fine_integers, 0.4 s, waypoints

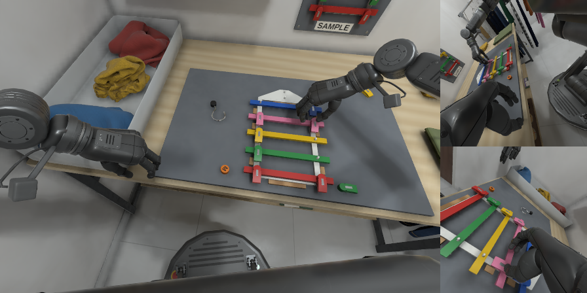R 457 -321 62, 0 0 -100, 24 97 0, 32, tips 15 23 125, 24 70 125, 6 70 125, -10 40 66, -22 39 59. L 300 157 105, 0 0 -100, -7 100 0, 32, tips 15 -23 125, 24 -70 126, 7 -70 125, -10 -40 66, -21 -39 59. Base. Head -5 54. Camera 102 -7 521, 52 -5 -85, -9 -100 1
45662,-32118,6222,-3725,-31181,-30,3165,1498,2349,12473,2427,7013,12534,599,7015,12548,-969,3993,6574,-2160,3910,5917,30011,15719,10538,1089,-31365,52,3190,1455,-2334,12496,2387,-7001,12582,686,-7047,12541,-957,-4032,6579,-2140,-3912,5918,0,0,0,-934,9452

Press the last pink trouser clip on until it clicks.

46714,-31613,4622,-3728,-31197,-20,3158,1496,2224,12471,2424,7020,12532,694,7054,12545,-972,3984,6570,-2142,3915,5888,30050,15753,10503,1087,-31358,81,3094,1470,-2326,12495,2384,-7006,12581,681,-7070,12558,-963,-4091,6528,-2122,-3913,5888,-6,-62,-5,-932,9438
